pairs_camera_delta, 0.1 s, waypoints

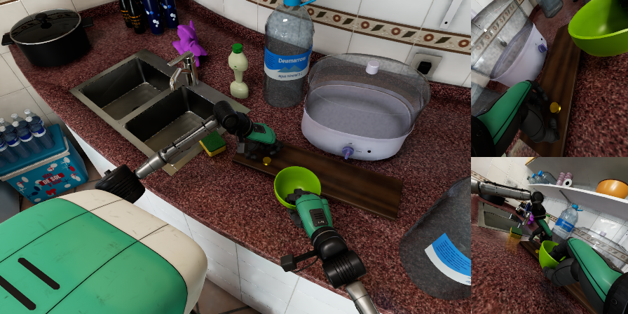R 141 129 776, -22 9 97, -8 -99 8, 1, tips 16 41 122, 21 59 125, 4 56 124, -12 55 122, -28 60 109. L 87 -2 952, 4 61 79, -97 21 -12, 25, tips 16 -19 107, 16 -74 107, 6 -44 74, -10 -40 66, -22 -39 59. Camera 799, -4 -62 -79

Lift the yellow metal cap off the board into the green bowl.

R: position x=+0 y=+0 z=+0 rotation rx=+0.0 ry=-0.2 rz=-0.1 grip=-1 thumb thumb_x=+0 thumb_y=+10 thumb_z=-4 index index_x=+0 index_y=-9 index_z=-3 middle middle_x=+0 middle_y=+0 middle_z=-1 ring ring_x=+0 ring_y=+1 ring_z=+0 little little_x=+0 little_y=+0 little_z=+0 | L: position x=+0 y=+0 z=+0 rotation rx=+0.1 ry=+0.2 rz=-0.2 grip=-1 thumb thumb_x=+0 thumb_y=+0 thumb_z=+0 index index_x=+0 index_y=+0 index_z=+0 middle middle_x=+0 middle_y=+0 middle_z=+0 ring ring_x=+0 ring_y=+0 ring_z=+0 little little_x=+0 little_y=+0 little_z=+1
